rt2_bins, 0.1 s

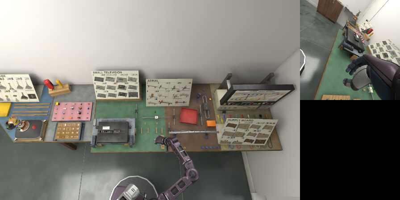R 505 -68 914, -2 1 -100, 8 100 1, 16, tips 13 26 104, 20 54 105, 5 55 105, -8 34 55, -18 33 50. Base. Camera 141 -98 2472, 41 13 -90, 33 -95 1

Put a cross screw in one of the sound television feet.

0 131 120 116 129 128 125 191 128 128 128 128 128 128 128 128 128 128 128 128 128 128 128 128 128 128
